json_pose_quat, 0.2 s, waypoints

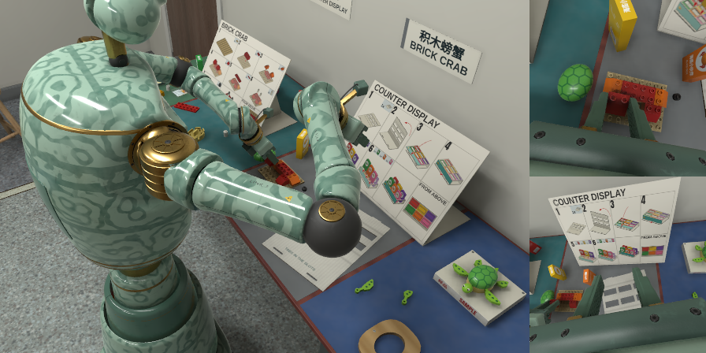R 509 -247 327, 69 12 -71, 17 -98 0, 44. L 480 72 63, 52 1 -86, 1 -100 -1, 30. Base. Camera -123 -872 956, 39 64 -66, 85 -53 0
{"right": {"position": [0.509, -0.247, 0.327], "rotation": [0.034, -0.922, -0.081, -0.376], "gripper": 0.044}, "left": {"position": [0.480, 0.072, 0.063], "rotation": [0.006, -0.963, -0.002, -0.269], "gripper": 0.030}, "base": [0.000, 0.000, 0.000]}

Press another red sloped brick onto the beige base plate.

{"left": {"position": [0.474, 0.068, 0.055], "rotation": [0.001, -0.963, -0.004, -0.270], "gripper": 0.000}}
